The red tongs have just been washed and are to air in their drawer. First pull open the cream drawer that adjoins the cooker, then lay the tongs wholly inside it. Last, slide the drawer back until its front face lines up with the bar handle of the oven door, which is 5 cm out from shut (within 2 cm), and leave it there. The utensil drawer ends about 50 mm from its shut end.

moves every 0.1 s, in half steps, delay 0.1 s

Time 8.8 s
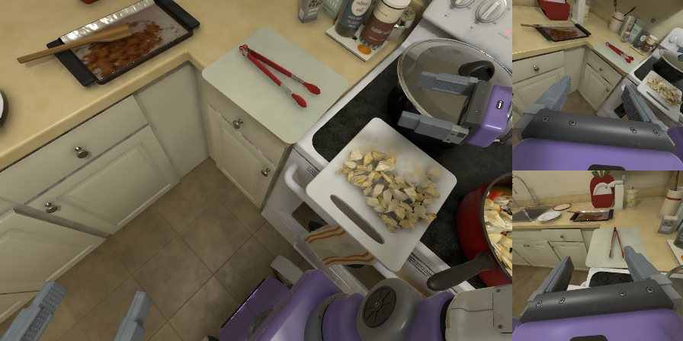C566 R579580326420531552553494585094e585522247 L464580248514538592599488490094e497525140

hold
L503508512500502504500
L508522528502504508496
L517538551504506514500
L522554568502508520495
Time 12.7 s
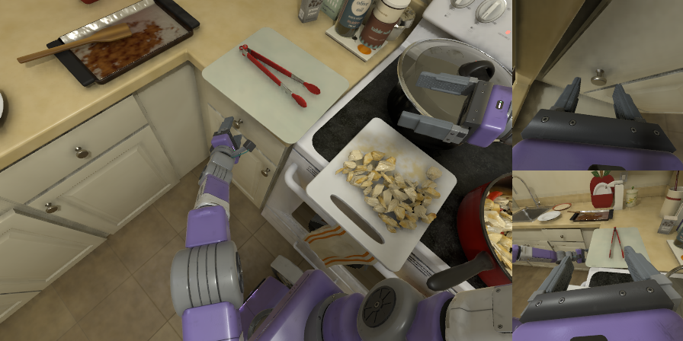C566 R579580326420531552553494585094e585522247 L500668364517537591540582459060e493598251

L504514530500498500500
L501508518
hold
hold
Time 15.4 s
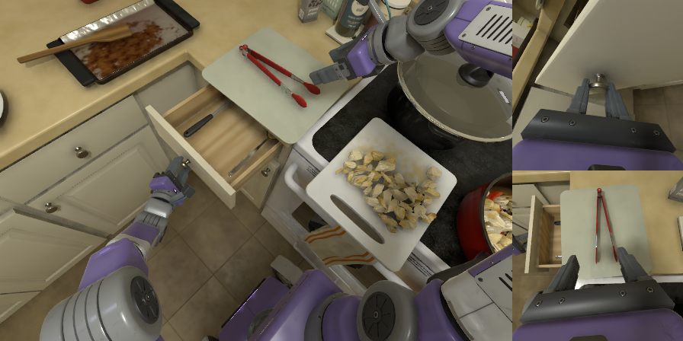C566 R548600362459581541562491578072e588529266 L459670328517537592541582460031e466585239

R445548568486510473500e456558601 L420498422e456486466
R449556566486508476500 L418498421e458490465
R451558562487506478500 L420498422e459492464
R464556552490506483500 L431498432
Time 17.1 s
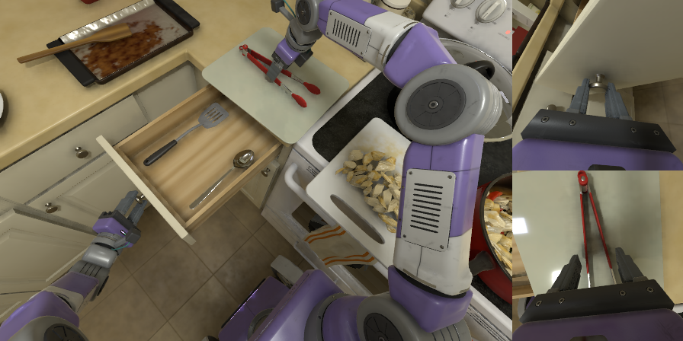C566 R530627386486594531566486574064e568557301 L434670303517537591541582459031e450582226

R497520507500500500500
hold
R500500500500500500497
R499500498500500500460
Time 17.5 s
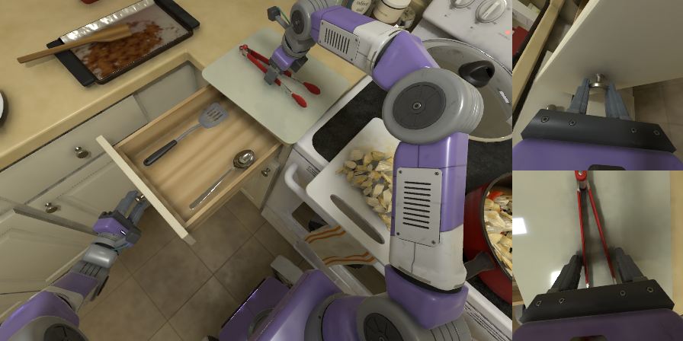C566 R529632388486594530565486574064e567561303 L434670303517537591541582459031e450582226

R499500498500500500460
R500500500500500500460
hold
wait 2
R499498498500500500460
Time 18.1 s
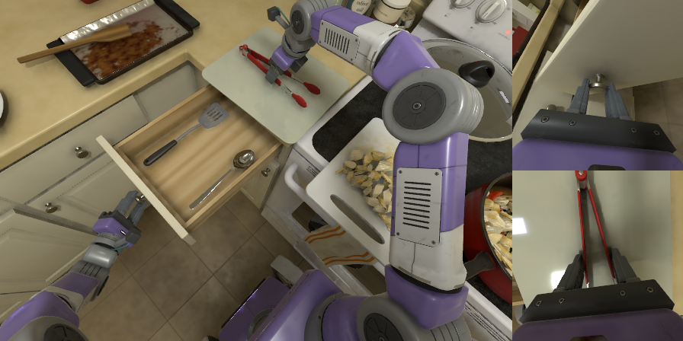C566 R529632388486594530566486574045e567561303 L434670303517537591541582459031e450582226

R500500500500500500490
R500500500500500500490
R500500500500500500490
R500500500500500500490
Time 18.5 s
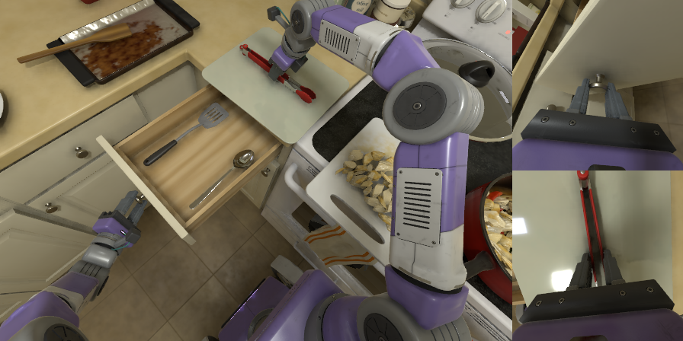C566 R529632388486594530566486574022e567560303 L434670303517537591541582459031e450582226

R500502500500500500490
R500500500500500500490
R500500500500500500492
R500500500500500500492
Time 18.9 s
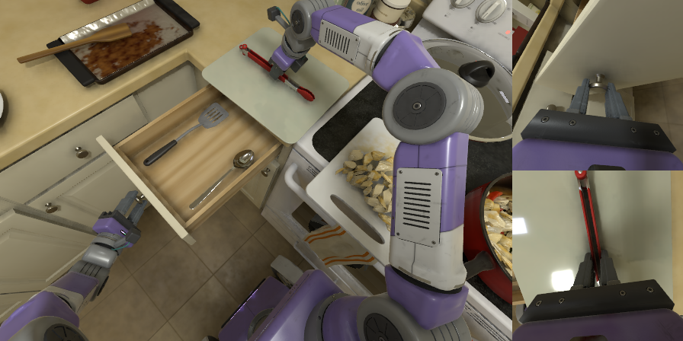C566 R529632388486594530565486574016e567561303 L434670303517537591541582459031e450582226

R500500500500500500492
R500500500500500500494
R500500500500500500494
R500500500500500500494
hold
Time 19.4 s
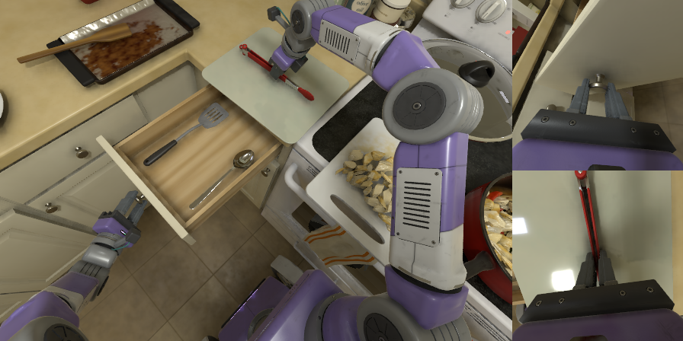C566 R529632388485594530565486574011e567561303 L434670303517537591541582459031e450582226

hold
hold
R496478498500498500500
R490454492502492499500
R476430479502484499500
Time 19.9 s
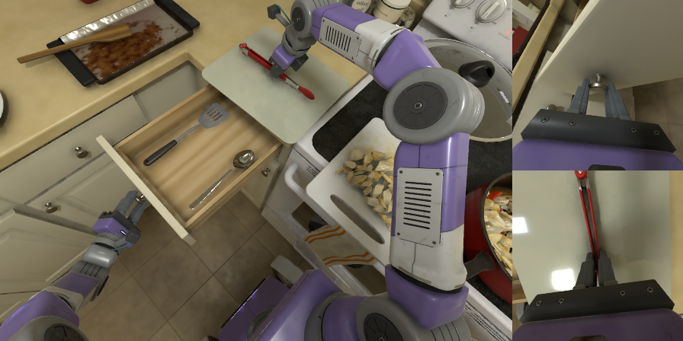C566 R528629387485594530565486575011e567560303 L434670303517537591541582459031e450582226

R464426468502476499500
R455446460502468499500
R447476455502464499500
R445494451500462500500e507486491
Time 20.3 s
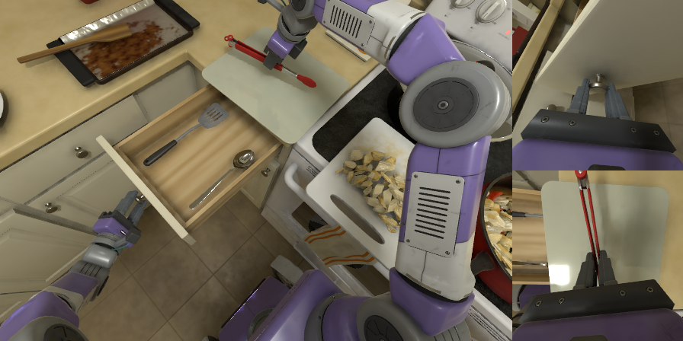C566 R521617380480594528548484586011e567553299 L434670303517537591541582459031e450582226

R445500451500462500500e506490494
R447502450502462499500e501492495
R444502450502462499500
R445500451502462499500
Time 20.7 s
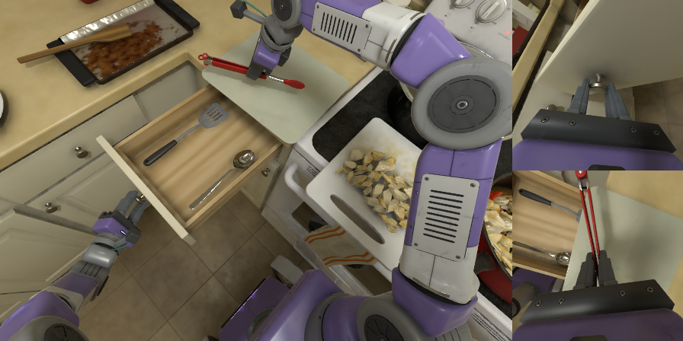C566 R509617369474594522522483596011e568551297 L434670303517537591541582459031e450582226

R445500451502462499500
R447502450502464499500
R447502450502464499500
R447500450500462500500
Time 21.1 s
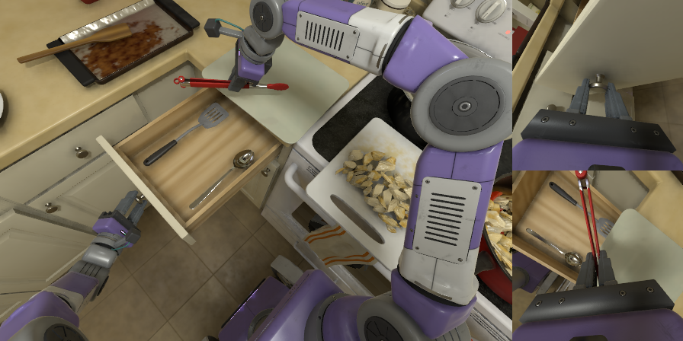C566 R497618359469594516495482598011e566550296 L434670303517537591541582459031e450582226

R446500449500462500500
R447502450502462499500
R447502450502462499500e484512508
R450508451502464499500
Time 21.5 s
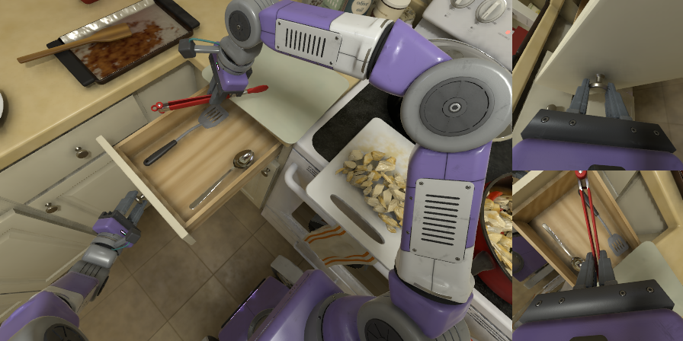C566 R485618348467594507467481592011e562550296 L434670303517537591541582459031e450582226

R453518453502464499500
R457540460503462501500
R465566465502464499500
R479586477500470500500
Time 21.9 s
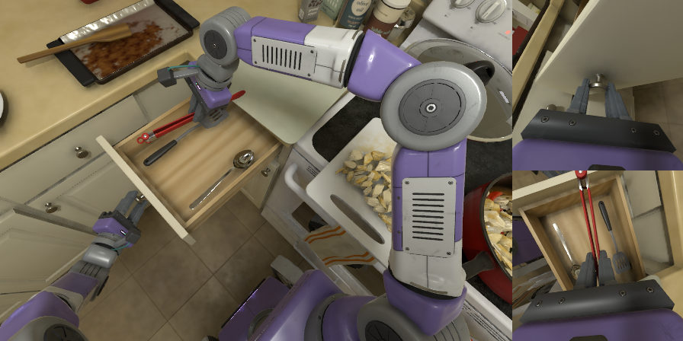C566 R476624339466594499443480579011e558554298 L434670303517537591541582459031e450582226

R491592489500478500500
R498578497500486500500e496544524
R499554498500490500500
R500526500
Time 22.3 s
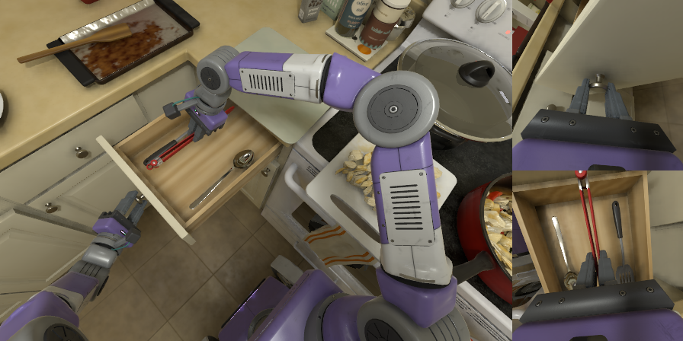C566 R474642336467594494431480570011e555563303 L434670303517537591541582459031e450582226

hold
hold
R502498499502500499500
hold
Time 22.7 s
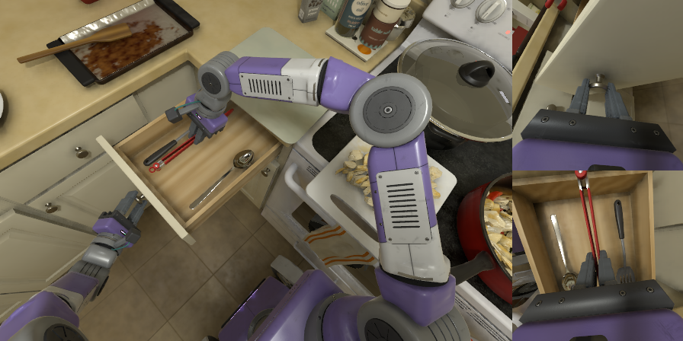C566 R474644336467594494430480569011e555565304 L434670303517537591541582459031e450582226

hold
R500518500
R500542500
R497568499
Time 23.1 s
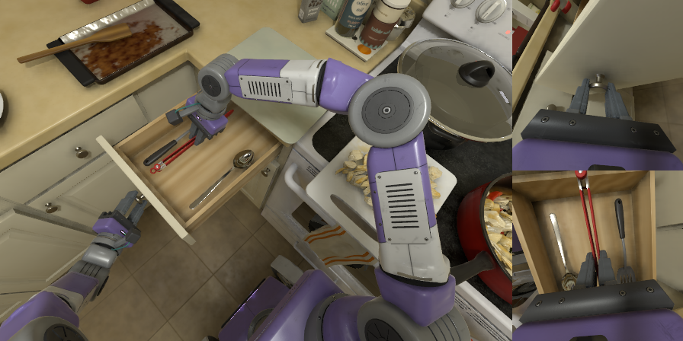C566 R474647336468594494430480569011e555566304 L434670303517537591541582459031e450582226

R498586501501500502500
R500594500
R502592499
R499572498e492550514
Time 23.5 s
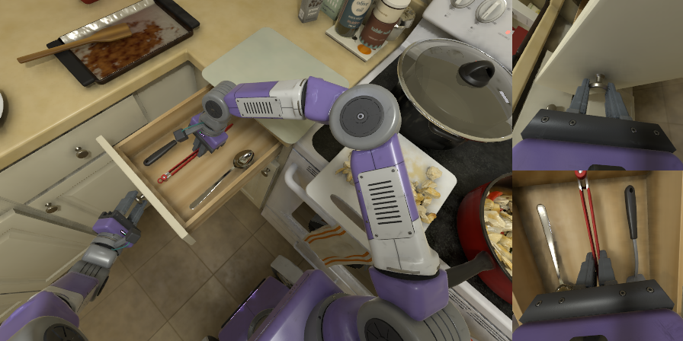C566 R474665336467594494430480569011e552574307 L434670303517537591541582459031e450582226

R498554501e496540509
R500536500e494526506
R500526500500500500540e497516502
R500514500500500500540e497510502
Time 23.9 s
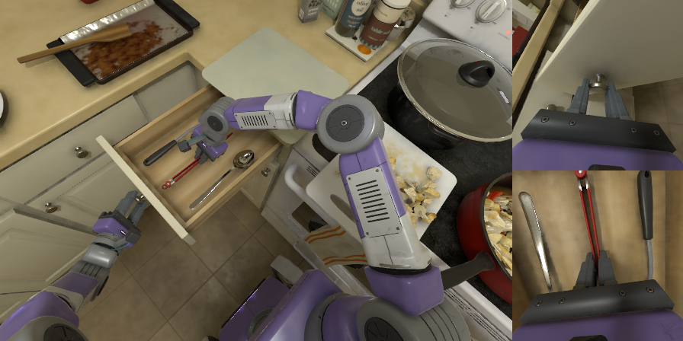C566 R474676336467594494430479569011e550583309 L434670303517537591541582459031e450582226

R500506500500500500540e502502499
R500500500500500500540e500500500
R500498500500500500526e499496498
hold
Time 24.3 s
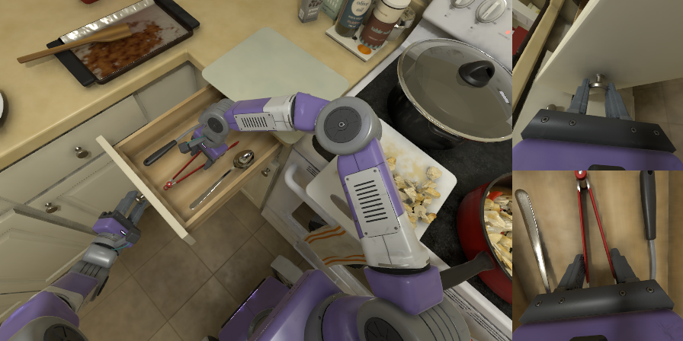C566 R473678336466594494430479569052e550584310 L434670303517537591541582459031e450582226

hold
hold
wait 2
R502482499
R504460500
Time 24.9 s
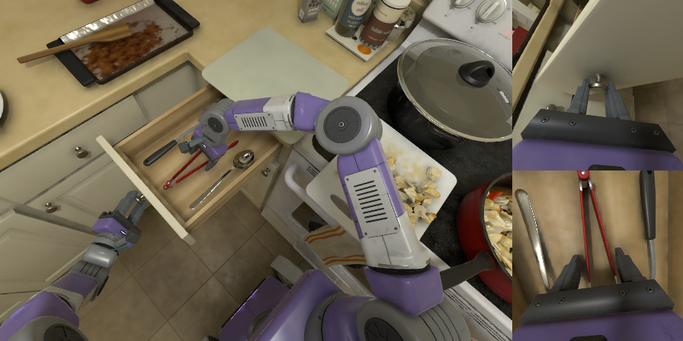C566 R474677336467594494430479569062e550584309 L434670303517537591541582459031e450582226

R508432502
R511416503 L501498502
R513404502 L514498515
R514402503e528448485 L530498531
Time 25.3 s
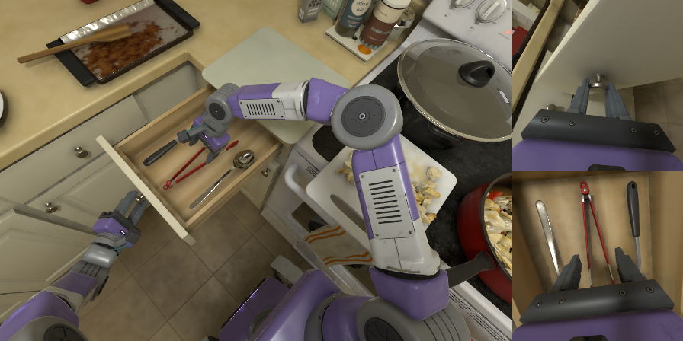C566 R476662337466594495430479569062e553575308 L434670303517537591541582459031e450582226

R517402509e528454485 L555498556
R523406514e527458484 L570498570
R528408520 L578498579
R537412527 L578498579
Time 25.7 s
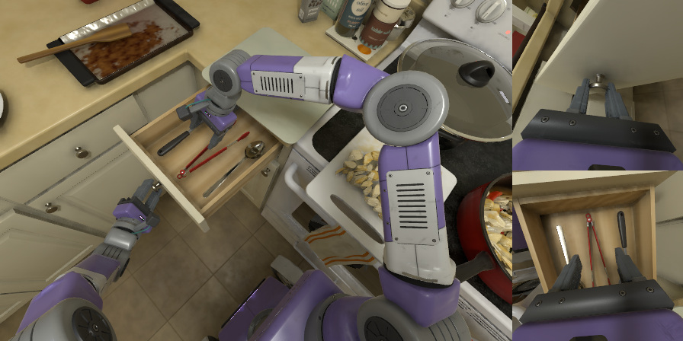C566 R480641339466594495430479569062e559564304 L445670314516537591541582459031e455582230

R543416533 L578498579
R546422538 L578498579e551516539
R549430543 L577498577e555516537
R548440541 L576498576
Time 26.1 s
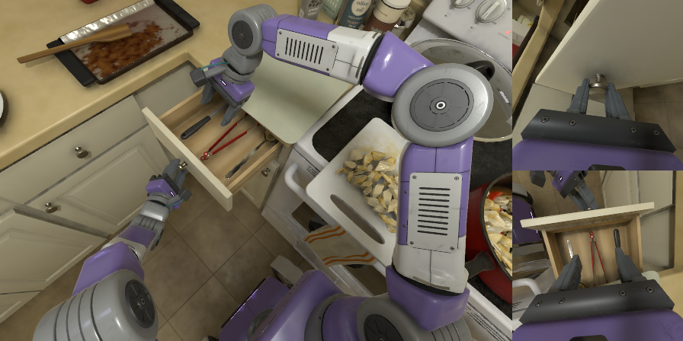C566 R489623346466594495430479569062e565557301 L461670330516537591541582460031e465585238

R538454533 L575500574
R525470522 L573500575
R512486512 L572500573
R503496505 L569500568
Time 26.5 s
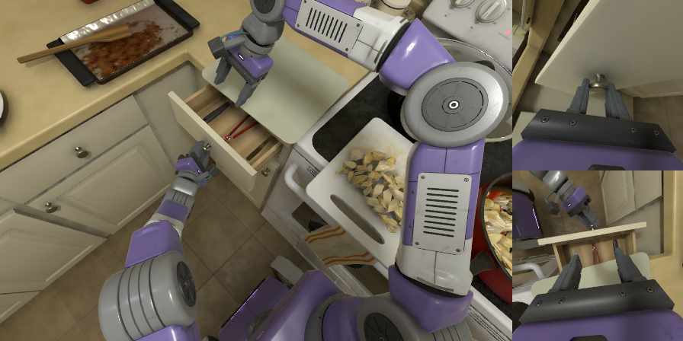C566 R497614352466594494430479569062e567556300 L478670346516537591541582459031e476590245

L556500558
L542500542
L529500529
L521500523
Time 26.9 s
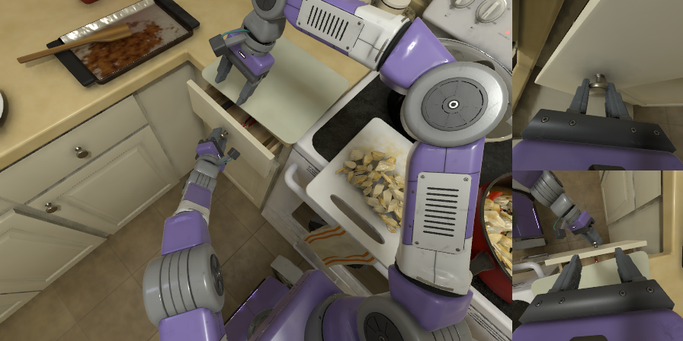C566 R497614352466594494430479569062e567556300 L489670358516537591541582459031e485598249

L512500512
hold
hold
hold
L500500500500500500529
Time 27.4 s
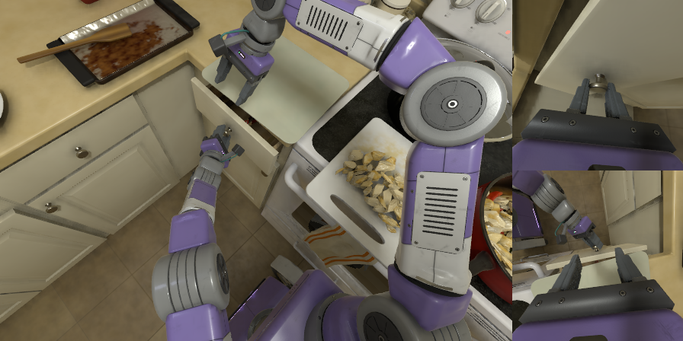C566 R497614352467594494430479569062e567556300 L491670360517537591541582459031e487600249

hold
hold
hold
L500500500
hold
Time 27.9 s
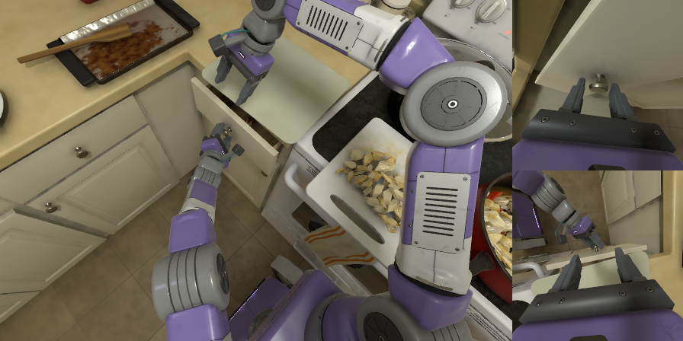C566 R497614352467594494430479569062e567556300 L491670360517537591541582459052e487600249

hold
hold
L498496489
L493488469
L489474446
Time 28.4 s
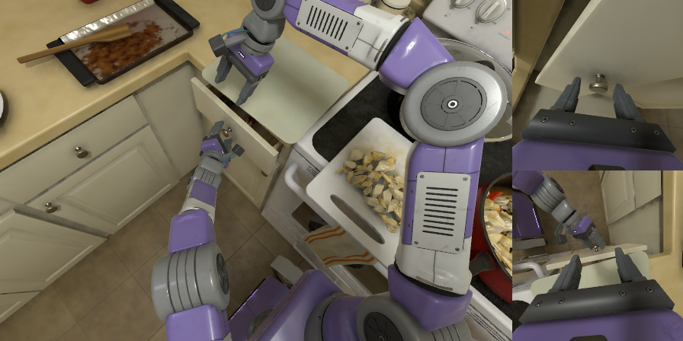C566 R497614352467594494430479569062e567556300 L491670359517537591541582459060e487599249

R500500500 L486460422
L483448410
L481442411
L486446427
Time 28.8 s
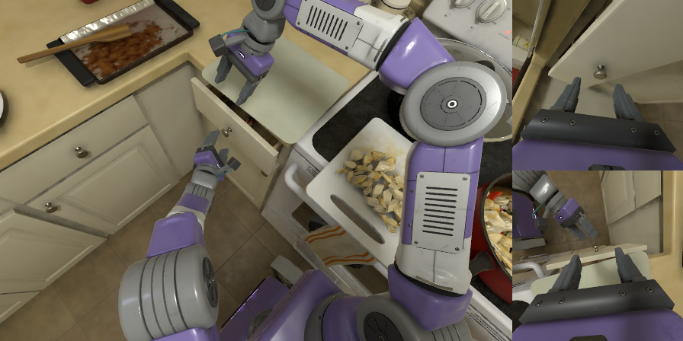C566 R497614352466594494430479569062e567556300 L488662344516537591541582460060e483580246

L491456447
L497474467
L499490487
hold
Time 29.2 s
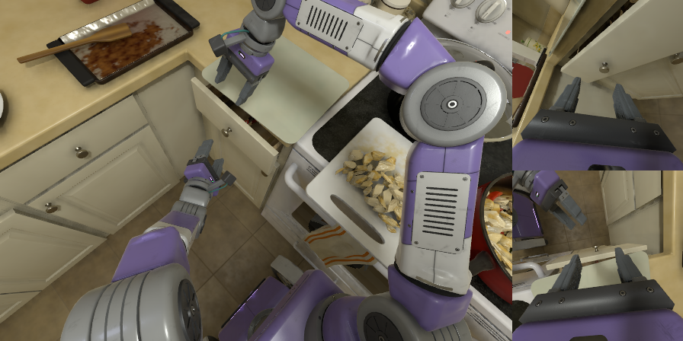C566 R497614352466594494430479569062e567556300 L486653332516537591541582460060e481566240

hold
hold
hold
hold
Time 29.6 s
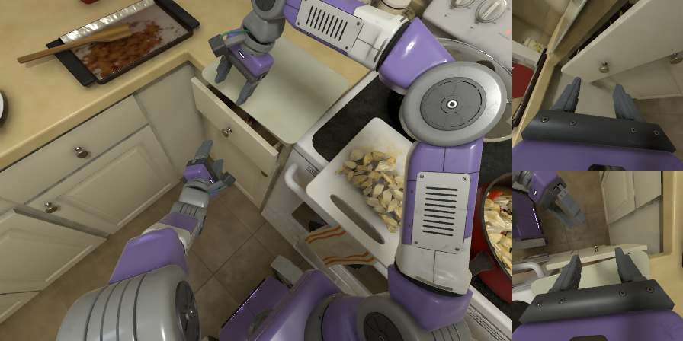C566 R497614352467594494430479569062e567556300 L486652332516537591541582459060e481566240

hold
hold
hold
hold
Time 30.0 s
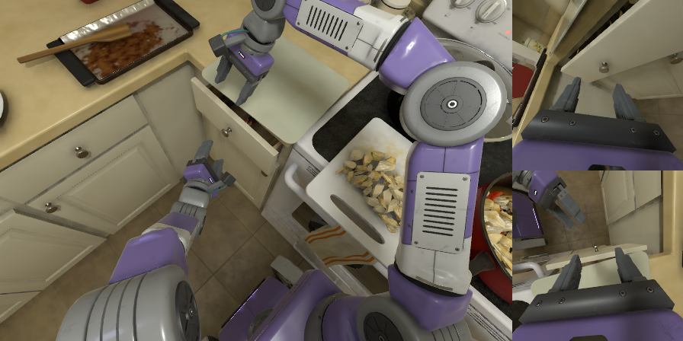C566 R497614352467594494430479569062e567556300 L486652332516537591541582459060e481566240

hold
hold
hold
hold
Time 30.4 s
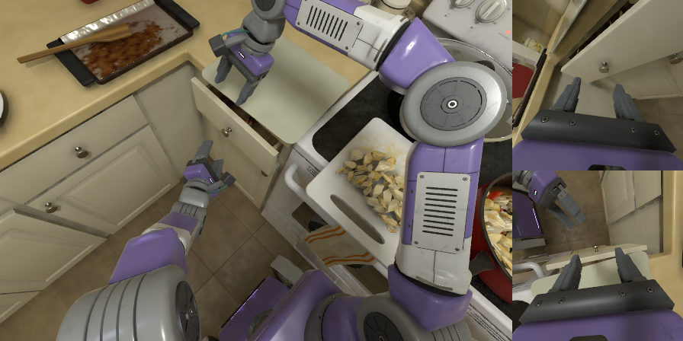C566 R497614352467594494430479569062e567556300 L486652332516537591541582459060e481566240

done
